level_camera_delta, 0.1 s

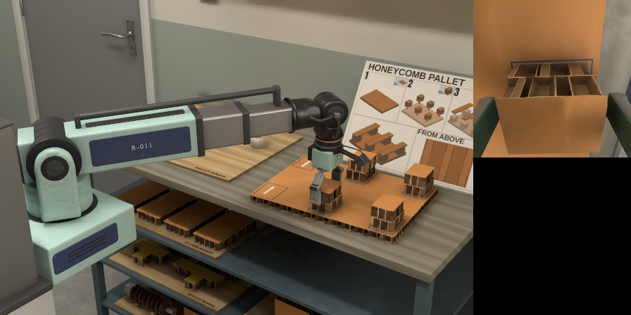R 206 791 1508, 0 100 0, -57 0 -82, 96. Camera 843, -1 41 91, 100 2 0

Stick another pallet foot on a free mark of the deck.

R500498500500500500500
